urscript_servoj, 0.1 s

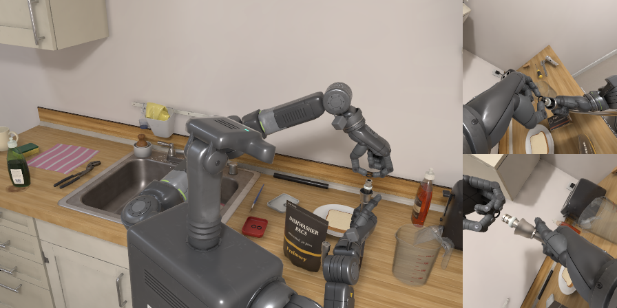R joints 19 8 -24 122 -13 -32 119, 518 -42 243, 55 80 26, 81 -58 6, 0, tips 64 96 78, 23 43 57, 5 42 52, -12 41 46, -28 39 50. L joints 111 8 -71 65 102 -79 -2, 494 -88 349, 0 -2 -100, -42 91 -2, 4, tips 17 -33 106, 18 -61 108, 6 -43 71, -10 -41 63, -21 -39 57. Torso joints 315. Base. Camera -418 -475 865, 64 62 -45, 70 -71 2
servoj([0.3241, 0.1339, -0.4121, 2.1247, -0.2225, -0.5603, 2.0838]) # right
rq_move(255) # right
set_thumb([0.064, 0.096, 0.078]) # right
set_index([0.023, 0.043, 0.057]) # right
set_middle([0.005, 0.042, 0.052]) # right
set_ring([-0.012, 0.041, 0.046]) # right
set_little([-0.028, 0.039, 0.050]) # right
servoj([1.9423, 0.1349, -1.2449, 1.1369, 1.7812, -1.3740, -0.0273]) # left
rq_move(245) # left
set_thumb([0.017, -0.033, 0.106]) # left
set_index([0.018, -0.061, 0.108]) # left
set_middle([0.006, -0.043, 0.071]) # left
set_ring([-0.010, -0.041, 0.063]) # left
set_little([-0.021, -0.039, 0.057]) # left
set_torso([0.315])
set_base([0.000, 0.000, 0.0000])

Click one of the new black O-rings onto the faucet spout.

servoj([0.3275, 0.1370, -0.4140, 2.1282, -0.2178, -0.5722, 2.0822]) # right
set_thumb([0.065, 0.095, 0.079]) # right
set_index([0.023, 0.045, 0.056]) # right
set_middle([0.005, 0.045, 0.052]) # right
set_ring([-0.012, 0.043, 0.046]) # right
set_little([-0.029, 0.040, 0.049]) # right
servoj([1.9469, 0.1339, -1.2537, 1.1493, 1.7649, -1.3664, -0.0143]) # left
rq_move(248) # left
set_thumb([0.017, -0.034, 0.106]) # left
set_index([0.018, -0.060, 0.107]) # left
set_ring([-0.010, -0.041, 0.064]) # left
set_base([0.000, 0.000, -0.0005])
